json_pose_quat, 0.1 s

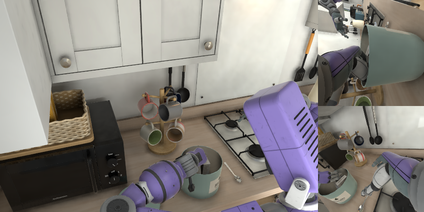R 515 -155 220, -15 72 -68, 98 20 -1, 59, tips 15 -4 124, 15 98 126, 6 43 74, -10 40 66. L 497 125 108, 70 7 -71, -17 98 -8, 14, tips 16 -27 124, 16 -66 125, 7 -45 63, -10 -43 56. Camera -214 497 877, 81 -27 -53, -32 -95 0
{"right": {"position": [0.515, -0.155, 0.220], "rotation": [0.312, -0.580, -0.710, -0.251], "gripper": 0.059, "thumb": [0.015, -0.004, 0.124], "index": [0.015, 0.098, 0.126], "middle": [0.006, 0.043, 0.074], "ring": [-0.010, 0.040, 0.066]}, "left": {"position": [0.497, 0.125, 0.108], "rotation": [0.383, -0.096, 0.919, -0.003], "gripper": 0.014, "thumb": [0.016, -0.027, 0.124], "index": [0.016, -0.066, 0.125], "middle": [0.007, -0.045, 0.063], "ring": [-0.010, -0.043, 0.056]}}

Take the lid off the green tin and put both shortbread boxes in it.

{"right": {"thumb": [0.015, -0.004, 0.125], "index": [0.015, 0.097, 0.126]}, "left": {"thumb": [0.016, -0.026, 0.124], "index": [0.016, -0.067, 0.125]}}
